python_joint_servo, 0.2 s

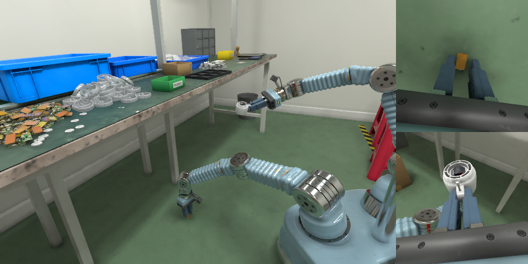R joints -54 32 -27 91 78 48 67, 488 225 617, 11 94 -32, 98 -4 21, 11. L joints 15 94 -86 52 -97 -65 145, 535 563 28, 0 1 -100, -50 87 0, 25. Torso joints 9. Camera -392 696 931, 89 -21 -40, -25 -97 -5
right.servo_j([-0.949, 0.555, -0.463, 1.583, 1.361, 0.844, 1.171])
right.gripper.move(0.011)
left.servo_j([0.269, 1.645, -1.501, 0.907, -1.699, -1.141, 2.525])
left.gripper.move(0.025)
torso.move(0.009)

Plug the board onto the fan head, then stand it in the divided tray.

right.servo_j([-0.948, 0.554, -0.463, 1.584, 1.363, 0.845, 1.169])
right.gripper.move(0.000)
left.servo_j([0.287, 1.661, -1.497, 0.874, -1.697, -1.130, 2.542])
